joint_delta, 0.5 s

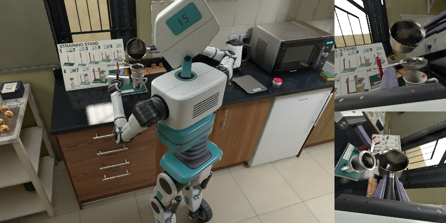R joints 72 64 -57 120 -132 53 -20, 611 -222 1182, 89 28 -37, 45 -31 84, 26. L joints 33 3 -23 86 -126 32 -34, 673 -46 1072, 71 -70 -2, -70 -71 0, 0. Torso joints 397. Base. Camera -581 708 1850, 58 -53 -62, -66 -75 3

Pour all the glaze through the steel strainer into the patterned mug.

R496502502503493493507475 L497503496497519483486501 B500500500
